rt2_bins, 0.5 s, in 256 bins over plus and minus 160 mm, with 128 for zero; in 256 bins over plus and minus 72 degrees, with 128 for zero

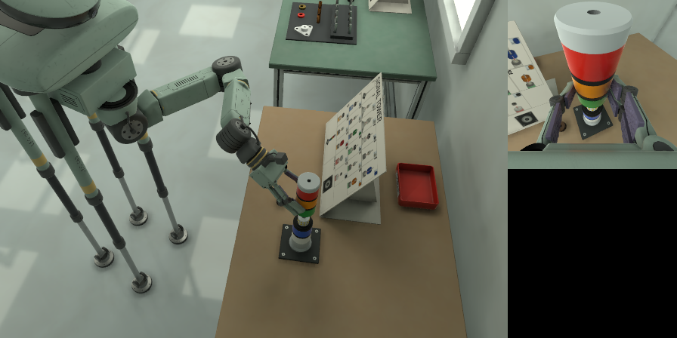R 805 19 232, 84 -3 -54, -4 -100 0, 54. Base. Camera 1019 -577 1147, -32 53 -78, 87 49 -2

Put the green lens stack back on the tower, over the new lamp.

0 128 128 118 128 128 128 155 128 128 128
